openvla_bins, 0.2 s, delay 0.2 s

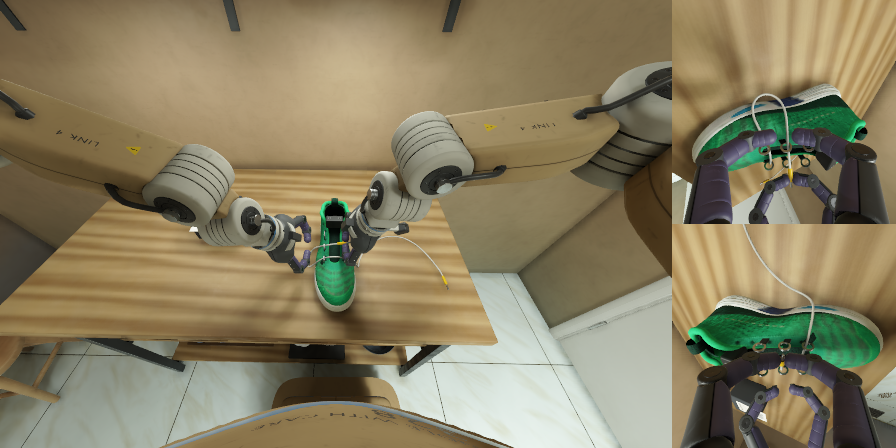R 19 48 518, -28 36 89, -1 93 -38, 2, tips 0 -11 130, 0 8 131. L -63 54 529, 35 24 91, 1 -97 25, 15, tips 0 16 130, 0 -16 131. Base. Head 0 48. Camera 521, 0 -67 -75

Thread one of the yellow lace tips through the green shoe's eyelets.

140 125 130 123 117 123 1 128 128 128 128 128 128 118 126 127 127 132 127 32 128 128 128 128 128 128 128 128 128 128 128
